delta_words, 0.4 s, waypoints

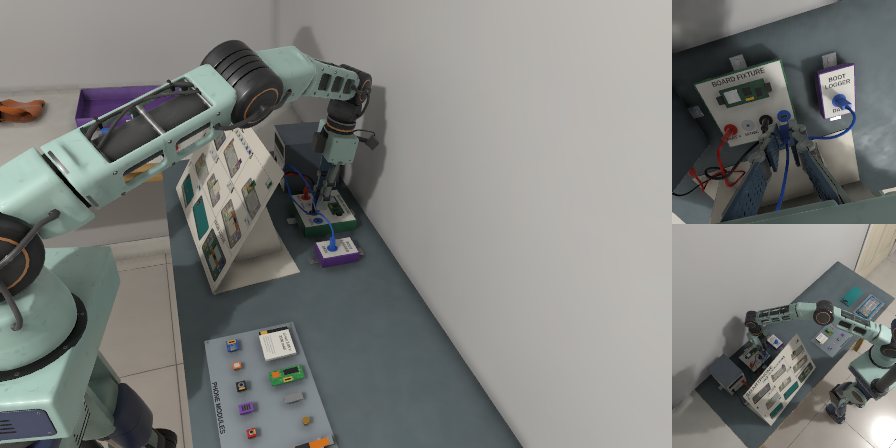R 13 607 903, -16 99 -5, 34 0 -94, 15. Base. Camera 702, 5 60 80, 100 -8 0

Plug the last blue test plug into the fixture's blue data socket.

R down 4 tipaway 0 close 15 B500500500
